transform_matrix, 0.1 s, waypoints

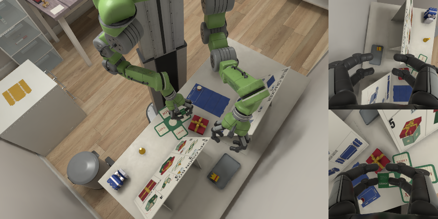R 305 -59 141, 42 26 -87, -5 -95 -31, 12, tips 18 -16 128, 18 12 127, -18 18 129, -18 -19 129. L 564 -9 347, 23 -35 -91, -84 -54 0, 40, tips 18 28 131, 18 -28 131, -18 -28 130, -18 28 130. Base. Camera 732 -259 1183, -43 10 -90, 40 91 -9
right matrix: 0.906 -0.049 0.421 0.305 -0.172 -0.950 0.259 -0.059 0.387 -0.307 -0.869 0.141; gripper: 0.012; thumb: 0.018 -0.016 0.128; index: 0.018 0.012 0.127; middle: -0.018 0.018 0.129; ring: -0.018 -0.019 0.129
left matrix: 0.493 -0.840 0.227 0.564 -0.762 -0.543 -0.352 -0.009 0.419 0.000 -0.908 0.347; gripper: 0.040; thumb: 0.018 0.028 0.131; index: 0.018 -0.028 0.131; middle: -0.018 -0.028 0.130; ring: -0.018 0.028 0.130
base: 0.000 0.000 0.000

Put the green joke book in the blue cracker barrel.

right matrix: 0.912 0.254 0.323 0.257 0.141 -0.932 0.335 -0.004 0.386 -0.260 -0.885 0.104; index: 0.018 0.013 0.127; middle: -0.018 0.012 0.127; ring: -0.018 -0.012 0.127
left matrix: 0.494 -0.840 0.226 0.565 -0.762 -0.543 -0.352 -0.009 0.418 0.001 -0.908 0.347; gripper: 0.039; thumb: 0.018 0.027 0.131; middle: -0.018 -0.027 0.130; ring: -0.018 0.027 0.130
base: 0.000 0.000 -0.001
